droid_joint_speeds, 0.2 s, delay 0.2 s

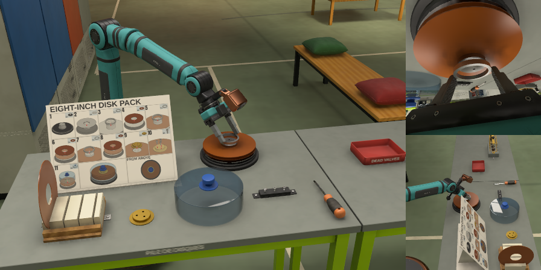R joints -60 -2 109 0 35 0, 413 608 87, 31 54 -78, -87 50 0, 75. Base. Camera 1765 792 814, -86 -18 -47, -19 98 -3

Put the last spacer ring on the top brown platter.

[0.01, 0.01, 0.05, 0.01, -0.06, -0.01, 0.41, 0.000, 0.000, 0.00]
